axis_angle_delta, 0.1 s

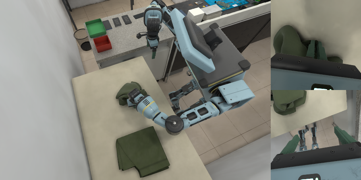R 372 -219 309, 0 0 -100, 0 -100 0, 110. L 557 45 15, 0 -1 -100, 100 -1 0, 9. Base. Camera 627 455 1041, -9 -47 -88, -97 24 -3

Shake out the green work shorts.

right position: 0.1 0.0 0.0
left position: 0.0 0.1 -0.5; gripper: 0.4
